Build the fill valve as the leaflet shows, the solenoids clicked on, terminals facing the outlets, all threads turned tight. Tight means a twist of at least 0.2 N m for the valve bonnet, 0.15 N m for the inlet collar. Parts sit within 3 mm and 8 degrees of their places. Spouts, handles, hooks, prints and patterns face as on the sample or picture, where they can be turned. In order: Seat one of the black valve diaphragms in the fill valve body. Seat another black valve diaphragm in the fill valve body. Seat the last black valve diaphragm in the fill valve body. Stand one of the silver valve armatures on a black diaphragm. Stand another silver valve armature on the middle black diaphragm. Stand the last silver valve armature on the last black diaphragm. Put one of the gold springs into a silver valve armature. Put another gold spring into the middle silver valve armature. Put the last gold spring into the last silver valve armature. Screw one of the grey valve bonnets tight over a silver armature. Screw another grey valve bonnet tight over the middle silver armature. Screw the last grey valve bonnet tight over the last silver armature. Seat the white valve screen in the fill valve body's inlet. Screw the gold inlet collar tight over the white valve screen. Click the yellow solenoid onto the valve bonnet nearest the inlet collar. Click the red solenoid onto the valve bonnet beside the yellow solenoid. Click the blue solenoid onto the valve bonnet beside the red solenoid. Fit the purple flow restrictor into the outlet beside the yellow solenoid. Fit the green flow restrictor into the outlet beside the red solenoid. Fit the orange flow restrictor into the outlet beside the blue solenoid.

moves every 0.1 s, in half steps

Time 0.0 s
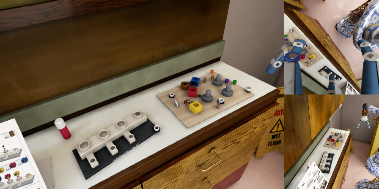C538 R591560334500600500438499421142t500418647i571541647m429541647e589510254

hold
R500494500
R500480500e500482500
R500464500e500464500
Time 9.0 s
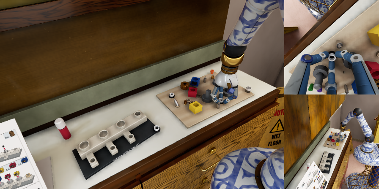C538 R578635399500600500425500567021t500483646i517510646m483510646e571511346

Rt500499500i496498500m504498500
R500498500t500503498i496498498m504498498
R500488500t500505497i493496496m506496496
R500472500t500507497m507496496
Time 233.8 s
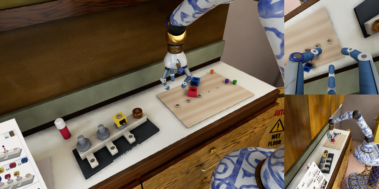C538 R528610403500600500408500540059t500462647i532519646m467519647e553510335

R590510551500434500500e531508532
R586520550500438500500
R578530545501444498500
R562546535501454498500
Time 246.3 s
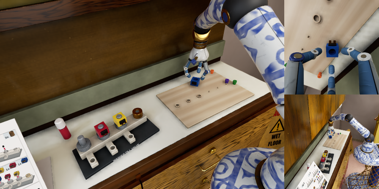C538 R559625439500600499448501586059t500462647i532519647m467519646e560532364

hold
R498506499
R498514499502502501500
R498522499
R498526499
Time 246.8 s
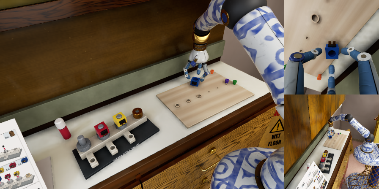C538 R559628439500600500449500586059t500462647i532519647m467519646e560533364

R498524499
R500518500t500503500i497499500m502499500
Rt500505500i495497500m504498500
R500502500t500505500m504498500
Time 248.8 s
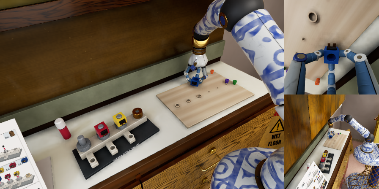C538 R559632439500600500448500585034t500472645i523514646m482510645e559534365

hold
hold
R500486500
R500470500
R501446498500496500500
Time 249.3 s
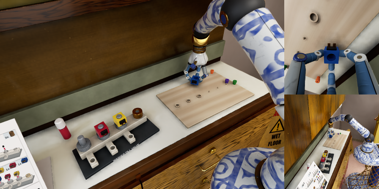C538 R559629439500600500448500585034t500472645i523515646m482510645e560533365

R499426497500492500500
R489420490500490500500
R473426480498488499500
R450442463498486499500
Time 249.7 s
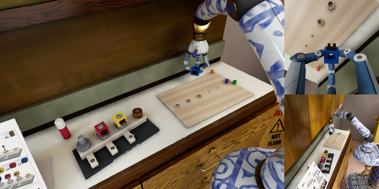C538 R556613436500600500441500581034t500472645i523514646m482510645e560526359

R429462449500484500500
R420480439500482500500
R417492436500480500500
R416496438500480500500i468478477
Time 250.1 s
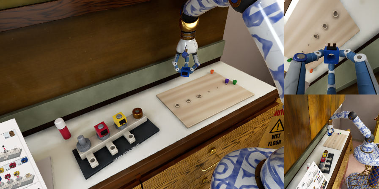C538 R539608424500600500431499572034t500472645i523514646m482510645e555518349

R416498438498478499500e470484460
R415500436497478501500
R414500437499478502500
R416498438500476500500
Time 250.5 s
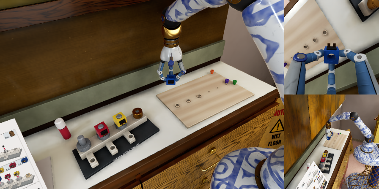C538 R521608410499600500420499560034t500472645i523514646m483510645e549515340

R417498436498474499500
R415500436497474501500
R416500438499476502500
R416498438500476500500
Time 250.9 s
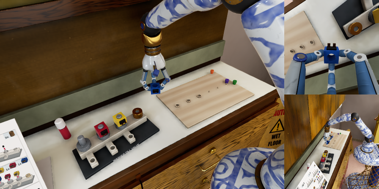C538 R502608396500600500410500543034t500472645i523514646m483510645e544514334

R415498436500476500500
R417500436500476500500
R418500437499476502500t500528486i468477477m529484480
R414500437499476502500
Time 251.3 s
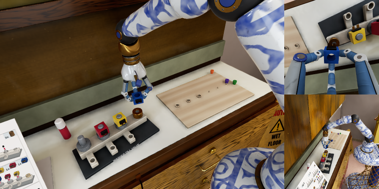C538 R484608382500600500403500526034t500472645i523514646m483510645e538516329

R414498437500476500500
R417500436500478500500
R417500436499480502500
R417500436499480502500
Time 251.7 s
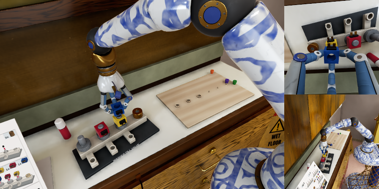C538 R465608368500600500400500509034t500472645i523514646m483510645e530520326

R416500438499480502500
R418500439500482500500
R420500439500486500500
R425500442499488502500
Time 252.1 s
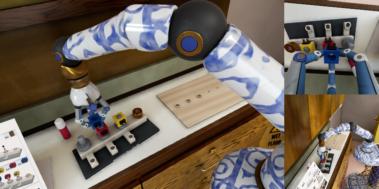C538 R447608354500600500400500496034t500472645i523514646m483510645e519530322

R433500449499488502500
R453502464
R471502479499496502500
R486500491
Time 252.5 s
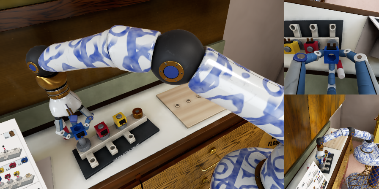C538 R436609346500600500400500490034t500472645i523514646m483510645e513539320

hold
hold
Rm528483481
R502500501
R503508499500498500500
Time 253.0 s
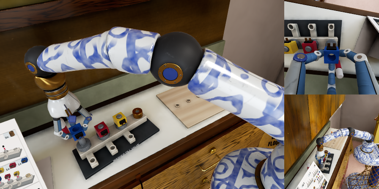C538 R435609345499600499401499489034t500472645i523514646m483510645e512539320

R503516497501496498500
R503520497
R503522499
R500528500
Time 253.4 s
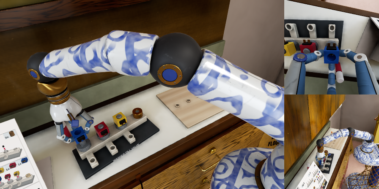C538 R436612345500600500401500488034t500472645i523514646m483510645e512540320

R500532500
R500530500
R500524500
R502520501
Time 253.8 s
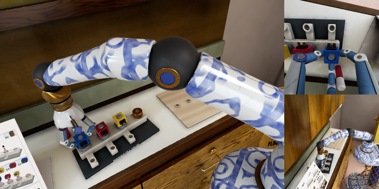C538 R436619345500600500401500488034t500472645i523514646m483510645e511541320

R500516500
R500522500
R500528500500500500500
R500534500t500526488i467480478m530482478
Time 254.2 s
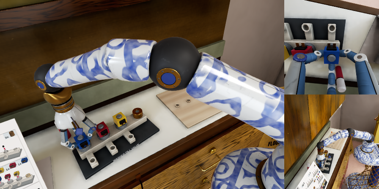C538 R436620345500600500401500488034t500472645i523514645m483510644e511541320

R500538500
R500538500
hold
R500530500
R500524500
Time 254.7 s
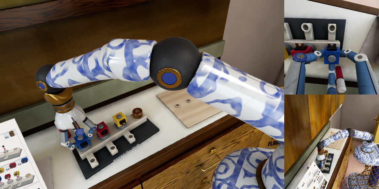C538 R436621345499600500401499487034t500472644i522515645m483510644e511542320

R500516500
R500506500
R500500500
R500496500
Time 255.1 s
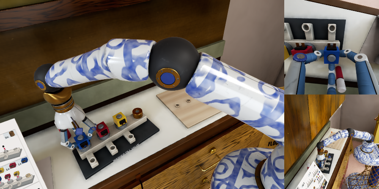C538 R436621345500600500401500487034t500472645i523515645m483510644e511541320

R500496500
R500496500
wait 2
Rt500514495i482489492m517491491
Rt500501500i499500500m501500500
